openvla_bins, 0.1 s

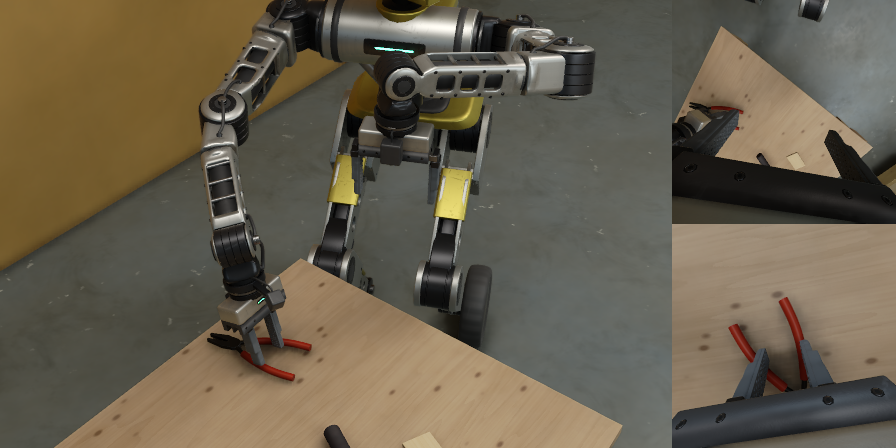R -117 213 1611, 23 86 46, -59 50 -63, 41. L 96 -55 1534, 2 80 61, 97 14 -21, 110. Camera 1174, -2 -79 -61

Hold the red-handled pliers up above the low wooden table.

127 128 128 128 128 128 96 128 128 128 128 128 128 255
